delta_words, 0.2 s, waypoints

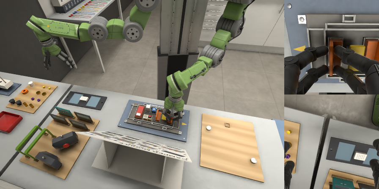R -545 572 779, 0 100 0, 100 0 -1, 126, tips 18 -74 147, 18 74 147, -18 74 147, -18 -74 147. L 117 710 471, 0 100 0, -95 0 30, 7, tips 18 11 147, 18 -13 146, -18 -12 147, -18 11 147. Base. Camera 776, -5 74 67, 100 6 0

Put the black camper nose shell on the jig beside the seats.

R right 0i500500500m500500500 L up 14 open 4t500503500i500499500m500498500r500503500 B500500500
